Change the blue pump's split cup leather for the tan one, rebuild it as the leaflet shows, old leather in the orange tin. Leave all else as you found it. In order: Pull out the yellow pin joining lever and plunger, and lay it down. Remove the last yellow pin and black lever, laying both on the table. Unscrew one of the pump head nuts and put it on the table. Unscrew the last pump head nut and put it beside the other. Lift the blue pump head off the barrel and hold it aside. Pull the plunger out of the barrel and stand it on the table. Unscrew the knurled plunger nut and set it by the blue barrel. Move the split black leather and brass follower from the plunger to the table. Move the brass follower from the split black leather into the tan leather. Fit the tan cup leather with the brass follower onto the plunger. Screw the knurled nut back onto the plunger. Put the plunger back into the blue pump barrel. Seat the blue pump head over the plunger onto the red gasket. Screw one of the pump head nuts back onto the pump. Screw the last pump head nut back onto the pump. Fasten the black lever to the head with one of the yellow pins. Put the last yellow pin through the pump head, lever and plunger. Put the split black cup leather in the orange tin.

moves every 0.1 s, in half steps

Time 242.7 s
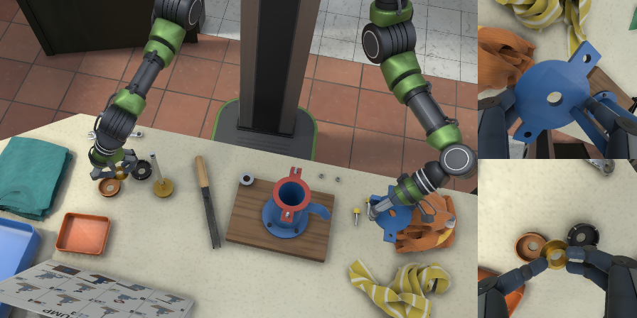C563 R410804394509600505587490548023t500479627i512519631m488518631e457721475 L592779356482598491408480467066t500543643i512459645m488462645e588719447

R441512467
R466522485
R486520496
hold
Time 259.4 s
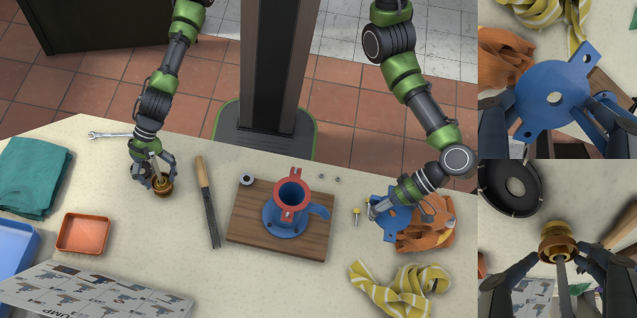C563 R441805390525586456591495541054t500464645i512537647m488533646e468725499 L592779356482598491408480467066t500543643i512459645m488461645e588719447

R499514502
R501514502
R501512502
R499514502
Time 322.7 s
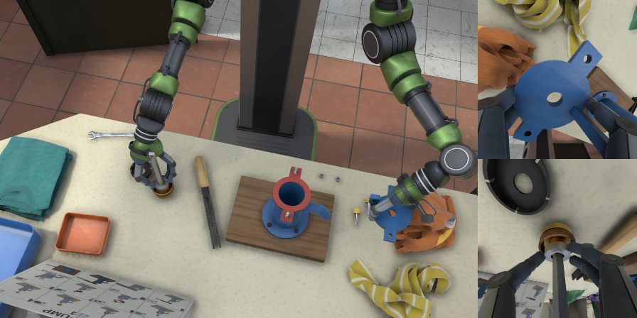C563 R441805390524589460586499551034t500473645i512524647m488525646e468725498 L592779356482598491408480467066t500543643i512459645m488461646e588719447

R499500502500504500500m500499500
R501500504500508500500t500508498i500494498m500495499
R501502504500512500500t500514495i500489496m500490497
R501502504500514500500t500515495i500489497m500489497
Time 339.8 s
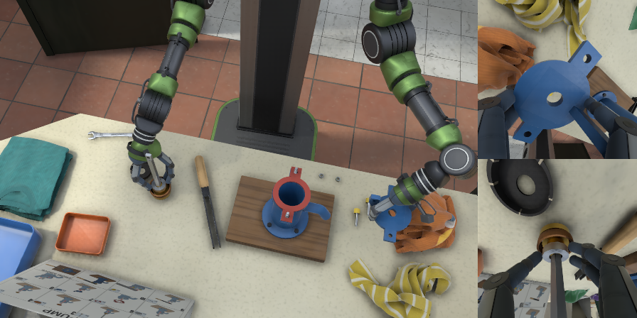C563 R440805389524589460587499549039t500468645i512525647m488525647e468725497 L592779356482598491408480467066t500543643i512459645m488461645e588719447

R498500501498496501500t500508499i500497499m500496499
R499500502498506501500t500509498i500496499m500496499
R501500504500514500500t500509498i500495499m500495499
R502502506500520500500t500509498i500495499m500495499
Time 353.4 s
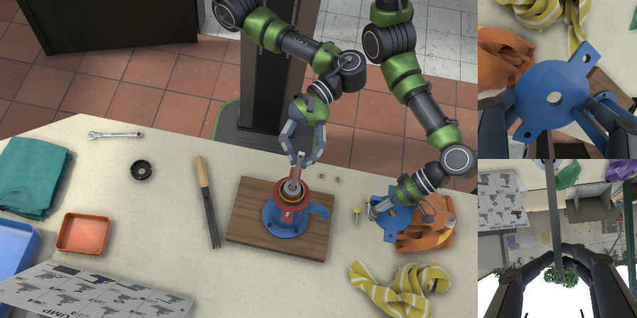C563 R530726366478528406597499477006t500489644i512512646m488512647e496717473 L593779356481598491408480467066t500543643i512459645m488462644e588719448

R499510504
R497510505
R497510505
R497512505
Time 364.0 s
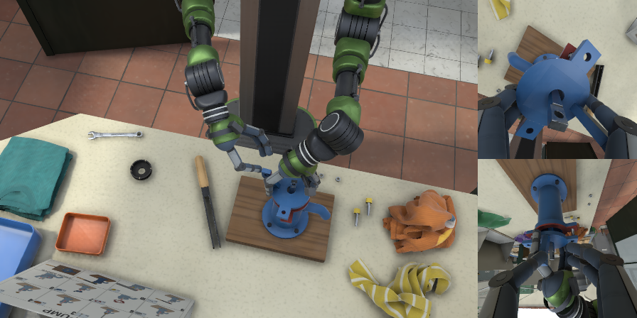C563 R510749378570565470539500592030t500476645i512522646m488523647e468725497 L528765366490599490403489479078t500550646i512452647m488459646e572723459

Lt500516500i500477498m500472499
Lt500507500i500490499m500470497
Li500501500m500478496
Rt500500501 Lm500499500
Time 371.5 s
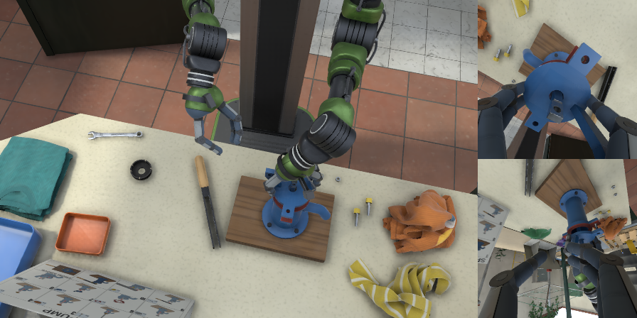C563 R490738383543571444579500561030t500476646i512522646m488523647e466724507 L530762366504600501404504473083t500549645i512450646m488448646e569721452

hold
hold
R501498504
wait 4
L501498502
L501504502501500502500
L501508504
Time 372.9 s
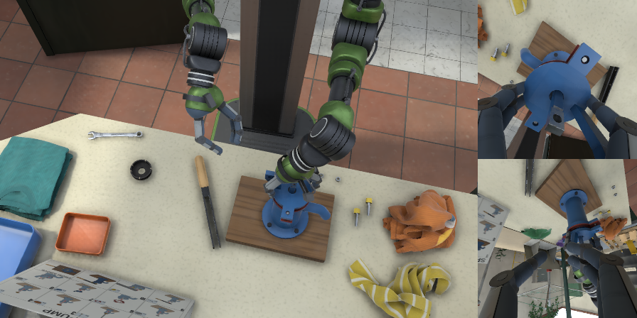C563 R490738383543571444579500561030t500476646i512522646m488523647e466724507 L530765366503600501404504473083t500549645i512450646m488448646e569721452

L501510502
L501510502
L501510502
L501510504
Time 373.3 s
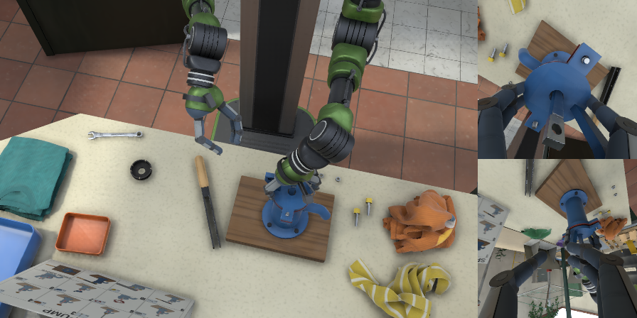C563 R490738383543571444579500561030t500476646i512522646m488523647e466724507 L530767366503600501404504473083t500549645i512450646m488448646e569721453

L501506504
hold
L501502504
L501494502
L501494502
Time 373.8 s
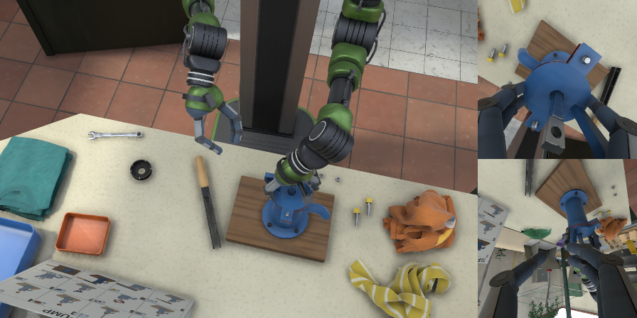C563 R489738383543571444579500561030t500476646i512522646m488523647e466724507 L530768366503600501404504473083t500549645i512450646m488448646e569721453

hold
hold
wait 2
L501500502t500481499i500516500m500516500
Lt500497500i500503500m500503500
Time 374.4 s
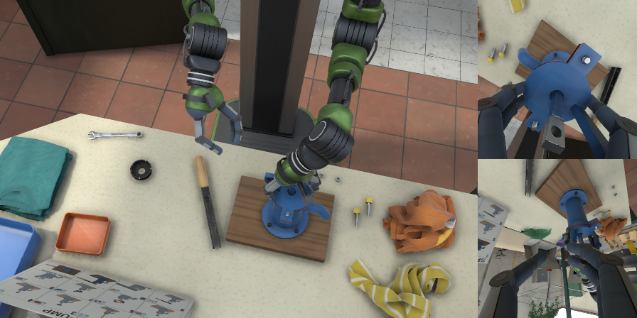C563 R490738383543571444579500561030t500476646i512522646m488523647e466724507 L530768366503600501404504473083t500549645i512450646m488448646e569721453

Lt500501500i500499500m500499500
L501498504t500502500i500497500m500497500
Lt500503500i500496500m500496500
Lt500507500i500494500m500494500
Lt500514500i500489500m500490500
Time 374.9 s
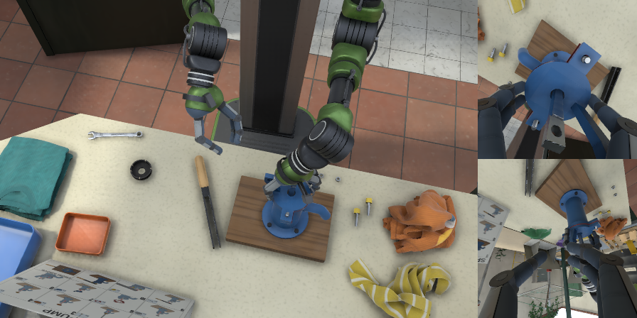C563 R490738383543571444579500561030t500476646i512522646m488523647e466724507 L530768366503600501404504473093t500554645i512445646m488443647e569721453

Lt500510500i500493500m500494500
Lt500505500i500497500m500499500
Lt500500501
L501490502t500499501
L501468502
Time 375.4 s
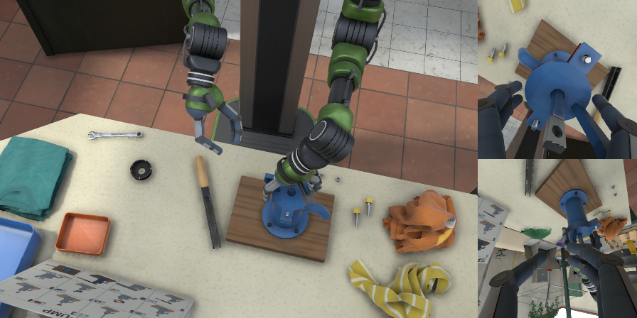C563 R490738383543571444579500561030t500476646i512522646m488523647e466724507 L530768366503600501404503473107t500563645i512439646m488439647e569721453

L501436502t500499500
L501400502
L509384508t500494500i500507500m500507500
L525396520501500502500t500488500i500513500m500512500
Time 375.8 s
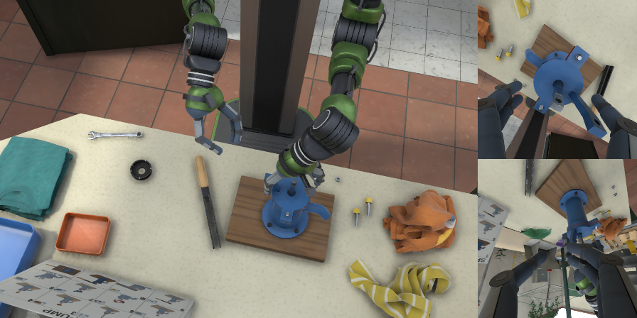C563 R490738383543571444579500561030t500476646i512522646m488523647e466724507 L530755366503600501404503473104t500561646i512440646m488440647e569720451

L548426538499500504500t500488500i500513500m500512500
L577468559500502506500t500489500i500513498m500512499
L599500577498502507500t500488494i500513492m500512493
L615522587498502509500t500488490i500513487m500512489
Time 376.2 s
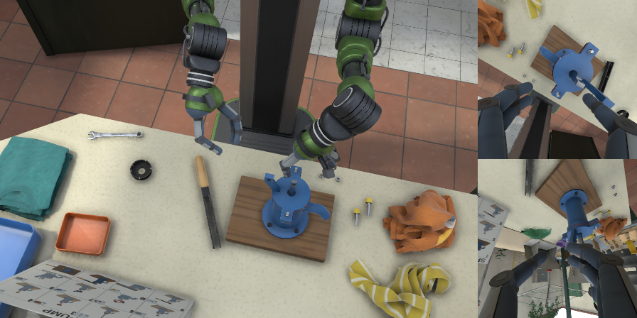C563 R489738383543571444579500561030t500476646i512522646m488523647e466724507 L540747373500600500404500473072t500546645i512458644m488457645e572722457

L618530593498502509500t500487485i500512487m500513486
L618536591498502509500t500488489i500511492m500511490
L610542587498504509500t500489493i500510496m500511494
L599554577498504509500t500490497i500509498m500510498
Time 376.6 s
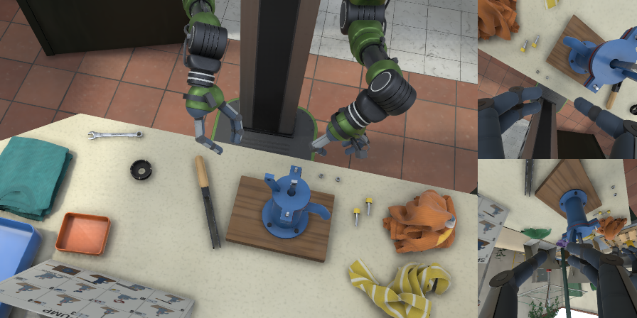C563 R490738383543571444579500561030t500476646i512522646m488523647e466724507 L558753387495600499404495474041t500530630i512473631m488472631e577725474

L583566565498502507500t500489499i500511499m500512499
L566584554t500498499i500502499m500501499
L550602542t500499500i500501500m500501500
L531620528t500499500i500500501m500500501
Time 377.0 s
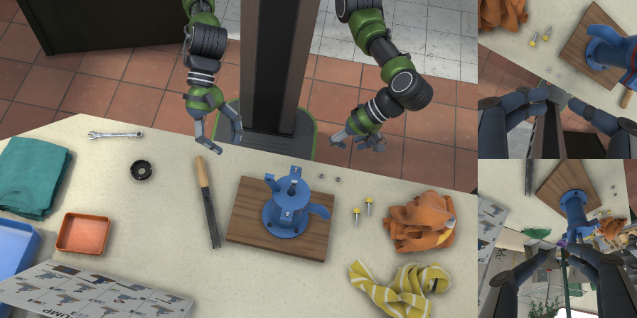C563 R490738383543571444579500561030t500476646i512522646m488523647e466724507 L570765396491600498404491475027t500523629i512479630m488478630e575725485

L518634518t500495499i500504500m500504500
L507644508t500495500i500505500m500505500
L502646506t500498500i500501500m500501500
L499644502t500497499i500502499m500502499
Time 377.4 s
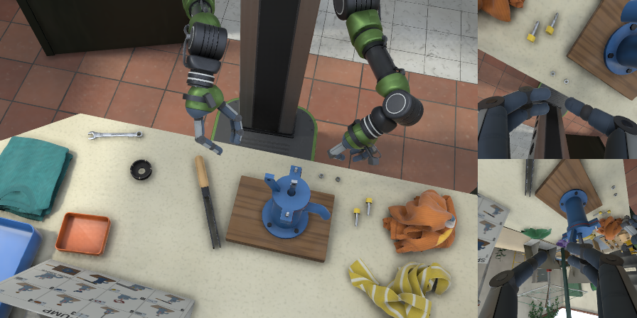C563 R490738383543571444579500561030t500476646i512522646m488523647e466724507 L572786398491600498404491475019t500519629i512483630m488482630e575725487

L497630503t500499500i500501500m500501500
L497608503t500498500
L499584504t500496499i500504499m500504499
L501566502t500500501i500501500m500501500
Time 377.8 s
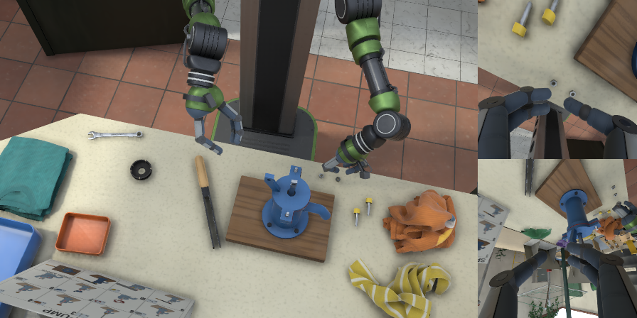C563 R490738383543571444579500561030t500476646i512522646m488523647e466724507 L572805398492600498403491475016t500516628i512484630m488484630e575725483

L501550504
L501532502m500499501
hold
hold
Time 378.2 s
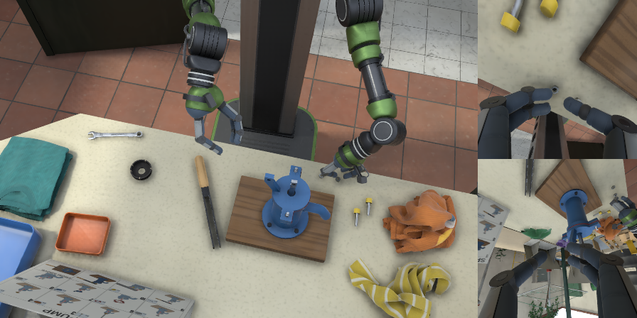C563 R490738383543571444579500561030t500476646i512522646m488523647e466724507 L572812398492600498404491475016t500517629i512485630m488484630e576725481

hold
L499498502
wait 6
L500516500500498500500
L500532500500496500500
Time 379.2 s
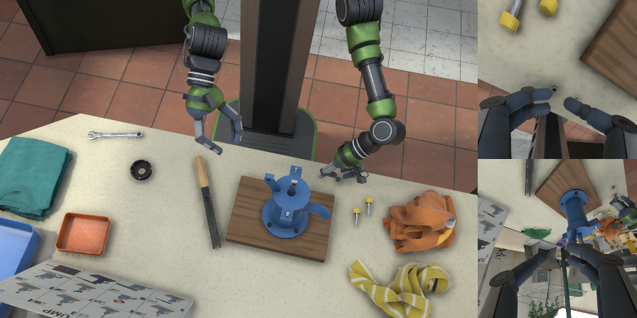C563 R490738383543571444579500561030t500476646i512522646m488523647e466724507 L572812398492600498404492475016t500517629i512485630m488484631e576725481

L500540500
L499536502
hold
hold
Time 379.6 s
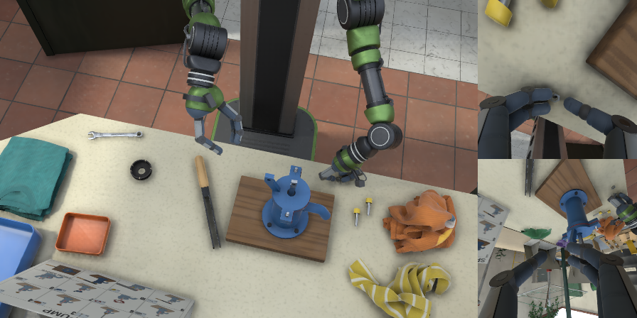C563 R490738383543571444579500561030t500476646i512522646m488523647e466724507 L572818398492600498404492474016t500517629i512485630m488484631e576725479

L500502500
Lt500496500i500504500m500504500
Lt500495500m500505500
Lt500495500i500505500m500505500
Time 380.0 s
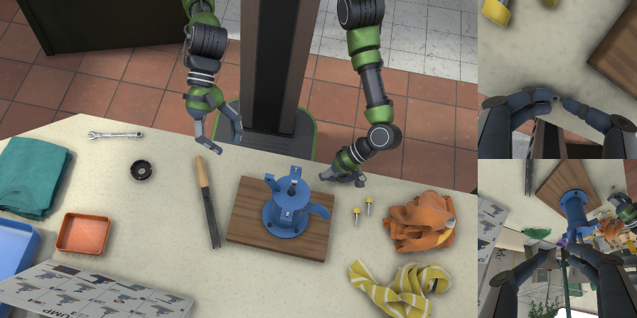C563 R490738383543571444579500561030t500476646i512522646m488523647e466724507 L572818397492600498404492474011t500514630i512487630m488487631e577725478

Lt500495500i500505500m500505500
Lt500495500i500505500m500505500
Lt500495500i500505500m500505500
Lt500497500i500505500m500502500
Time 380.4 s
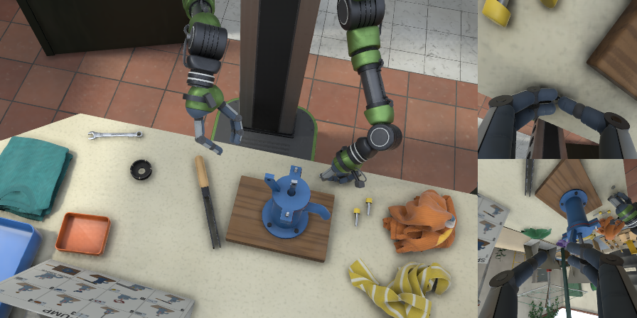C563 R490738383543571444579500561030t500476646i512522646m488523647e466724507 L572818397492600498404492474000t500509630i512492631m488491631e577725478

L499492502t500499499i500501499m500502499
L499484502t500497498i500502498m500503498
L501464502t500497498m500503498
L501438502t500496498i500503499m500504498
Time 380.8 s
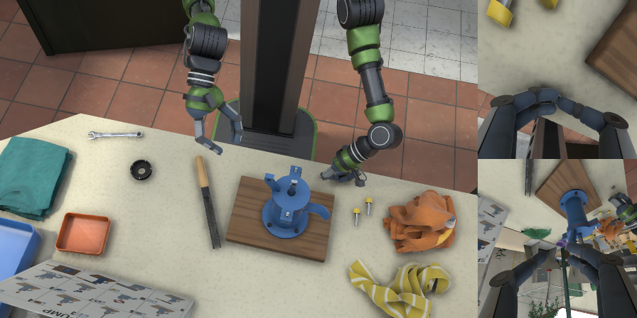C563 R490738383543571444579500561030t500476646i512522646m488523647e466724507 L572816397492600498404492473000t500508629i512493630m488492631e576725480

L503404503
L501376504t500497498i500502499m500503498
L503356503
L501348504t500496498
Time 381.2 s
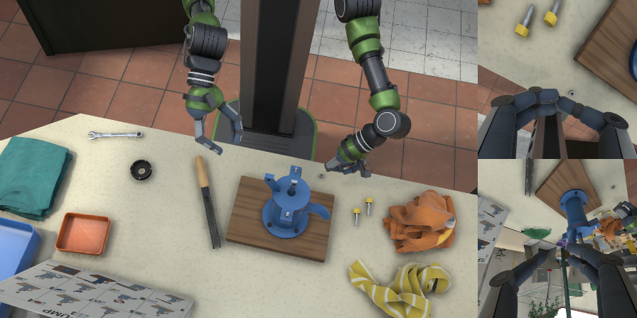C563 R490738383543571444579500561030t500476646i512522646m488523647e466724507 L572799398492600497404491474000t500508630i512493630m488492631e575725485

L503342503t500496497i500502499m500503498
L501342502
L498348499
L491358492
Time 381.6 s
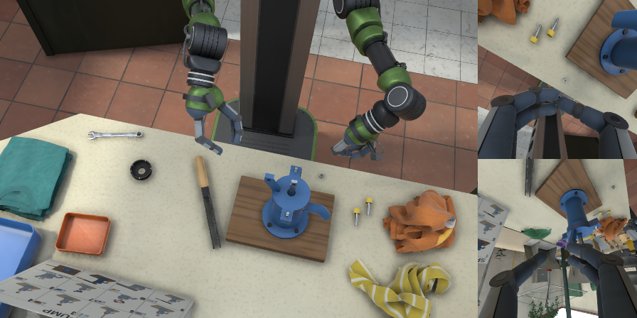C563 R490738383543571444579500561030t500476646i512522646m488523647e466724507 L572775397492600497404492473000t500508629i512493630m488492630e574724488

L474380476
L454404457
L431436433501500502500
L416462412
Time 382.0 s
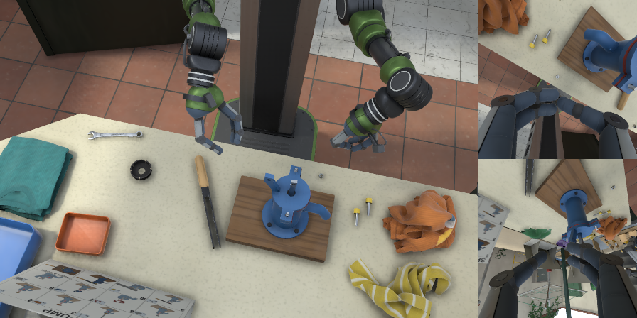C563 R490738383543571444579500561030t500476646i512522646m488523647e466724507 L566759392492600498404492473000t500508629i512493630m488492630e576725481

L415480400501510502500
L422490396500520500500
L436492394498534501500
L449494394498542501500
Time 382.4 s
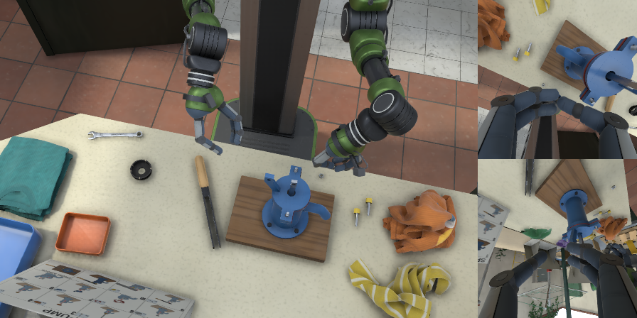C563 R490738383543571444579500561030t500476646i512522646m488523647e466724507 L554757376492600499402492482000t500508629i512493630m488492630e576724463

L455496394499548502500
L457496396499550502500
L449500409499546502500
L437502425498540501500
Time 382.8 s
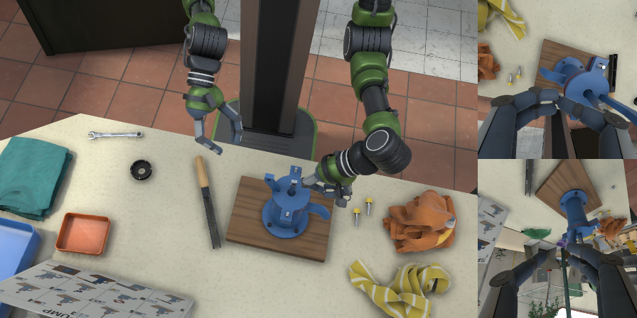C563 R490738383543571444579500561030t500476646i512522646m488523647e466724507 L547757359491600501401491507000t500508629i512493630m488492630e574718442

L417506451500526500500
L404510472
L405510490498506501500
L419510501
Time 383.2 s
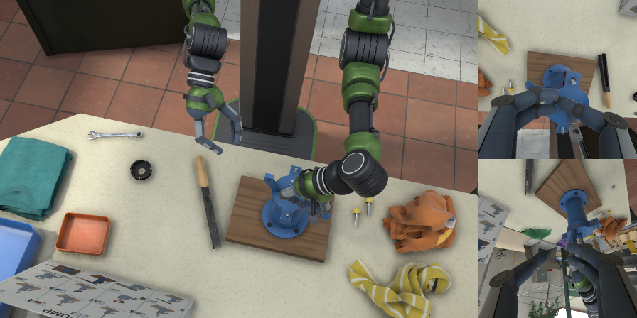C563 R490738383543571444579500561030t500476646i512522646m488523647e466724507 L533758352491600502402491519000t500508629i512493630m488492630e569713433

L445506504
hold
hold
hold
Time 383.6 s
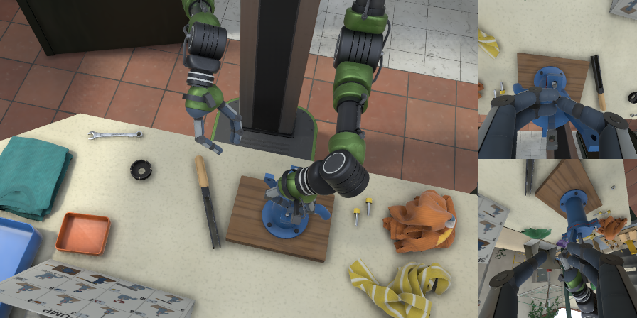C563 R490738383543571444579500561030t500476646i512522646m488523647e466724507 L527759352491600502402491519000t500508629i512493630m488492630e567712433

hold
hold
hold
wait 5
L500502500501500502500
